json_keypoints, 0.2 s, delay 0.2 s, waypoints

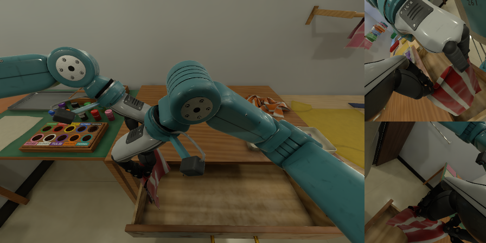R 328 94 1017, 0 1 -100, 0 100 1, 0, tips 15 36 125, 21 50 126, 5 49 127. L 418 92 1019, 0 -2 -100, 1 100 -2, 0, tips 15 -37 125, 21 -49 125, 2 -48 124. Base. Head 0 42. Camera 177 0 1307, 74 0 -67, 0 -100 0
{"right": {"points": [328.2, 92.8, 1137.0, 327.7, 83.6, 1016.9, 327.7, 103.6, 1017.1], "thumb": [14.6, 35.5, 125.4], "index": [21.0, 50.1, 125.6], "middle": [5.3, 49.1, 126.5]}, "left": {"points": [418.3, 93.9, 1139.2, 418.5, 102.0, 1019.0, 418.4, 82.0, 1019.3], "thumb": [14.8, -37.1, 124.9], "index": [21.3, -48.9, 125.2], "middle": [2.2, -47.7, 124.3]}, "base": [0.0, 0.0, 0.000], "head": [0.001, 0.734]}

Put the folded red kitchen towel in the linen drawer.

{"right": {"points": [327.6, 93.8, 1113.6, 327.7, 84.7, 993.6, 328.0, 104.7, 993.7], "thumb": [18.6, 70.0, 109.5], "index": [18.8, 29.7, 115.8], "middle": [4.8, 36.9, 119.2]}, "left": {"points": [418.9, 94.4, 1115.0, 419.2, 102.6, 994.8, 419.1, 82.4, 995.2], "thumb": [19.0, -68.9, 110.2], "index": [18.4, -28.0, 114.5], "middle": [4.4, -39.8, 119.7]}, "base": [-0.4, 0.0, 0.000], "head": [0.001, 0.743]}
